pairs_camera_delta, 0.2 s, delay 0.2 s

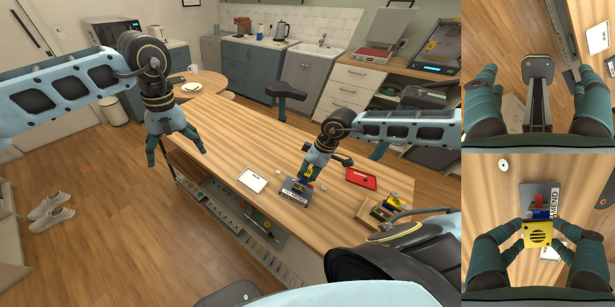R 280 68 579, -2 65 76, -56 62 -55, 38, tips 19 -27 131, 19 27 131, -19 27 131, -19 -27 130. L -143 -6 419, 0 70 71, 94 -25 25, 112, tips 19 66 131, 19 -66 131, -19 -66 131, -19 66 131. Base. Camera 607, 0 -70 -71

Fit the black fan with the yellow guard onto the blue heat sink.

R: position x=+0 y=+10 z=+9 grip=-15 thumb thumb_x=+0 thumb_y=+5 thumb_z=-1 index index_x=+0 index_y=-7 index_z=-2 middle middle_x=+0 middle_y=-7 middle_z=-1 ring ring_x=+0 ring_y=+8 ring_z=-2 | L: position x=+0 y=+0 z=+0 | base forward=+0 left=+0 turn_left=+0.0
